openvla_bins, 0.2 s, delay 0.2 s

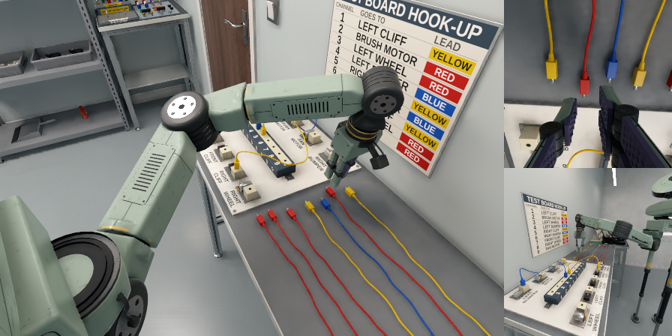R 210 13 731, -8 61 79, -88 33 -34, 22. Base. Camera 593, -4 -75 -66

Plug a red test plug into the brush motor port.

128 128 129 128 128 128 47 128 128 128
